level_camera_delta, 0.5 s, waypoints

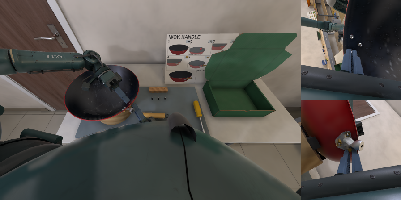R -68 400 242, -52 -55 65, 37 -84 -40, 7. L -100 375 262, 65 52 -55, -29 84 46, 2. Base. Head 12 55. Camera 1363, 0 82 57, 100 0 0

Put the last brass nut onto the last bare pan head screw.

R496498503500500500493 L500500500500500500504 B500500500
